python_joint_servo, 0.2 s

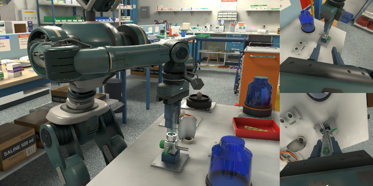R joints 92 28 -88 92 -88 93 -118, 482 -100 133, 0 0 -100, 3 -100 0, 31. L joints 50 47 -44 134 -110 64 11, 403 47 200, 38 -72 -58, -88 -47 0, 38. Torso joints 379. Base. Camera 875 -748 433, -60 75 -27, 78 62 0
right.servo_j([1.612, 0.496, -1.545, 1.605, -1.531, 1.619, -2.064])
right.gripper.move(0.031)
left.servo_j([0.877, 0.824, -0.769, 2.337, -1.926, 1.119, 0.195])
left.gripper.move(0.038)
torso.move(0.379)
base.move(0.000, 0.000, 0.000)

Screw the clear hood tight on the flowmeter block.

right.servo_j([1.610, 0.495, -1.542, 1.608, -1.533, 1.621, -2.139])
right.gripper.move(0.023)
